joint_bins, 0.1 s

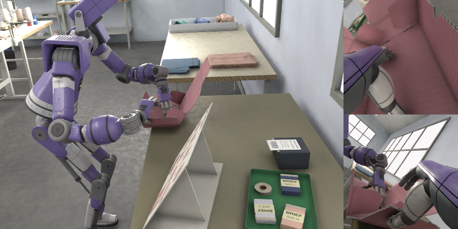R joints 22 37 12 103 120 -74 -77, 412 -199 917, 24 71 -66, 20 63 75, 70, tips 15 3 124, 21 88 125, 4 88 125, -12 88 122. L joints 51 30 -35 106 60 -74 -36, 444 56 797, 2 -2 -100, -25 97 -2, 96, tips 15 37 105, 21 -129 107, 4 -131 108, -13 -131 105. Torso joints 415. Base. Camera 627 -1618 1579, -8 90 -43, 100 6 -5

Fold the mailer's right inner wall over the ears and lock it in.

141 133 115 134 120 131 143 178 128 128 128 128 128 128 128 128 128 128 128 128 128 128 128 128 128 128 128 255 128 128 128 128 128 128 128 128 128 128 128 128 128 128 128 128
